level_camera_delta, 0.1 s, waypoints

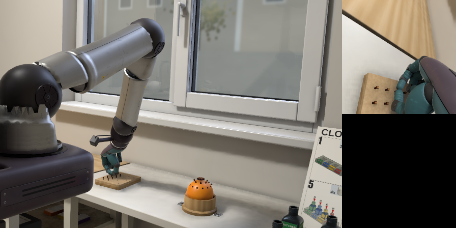R -192 389 1286, 14 98 11, -60 0 80, 0, tips 17 38 106, 19 53 107, 7 44 72, -10 40 64, -21 39 57. Base. Camera 410, 1 12 99, 100 -5 0

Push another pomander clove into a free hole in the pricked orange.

R500500500499500500500t501503499i500497499m500500497r500500497l500500498 B500499500
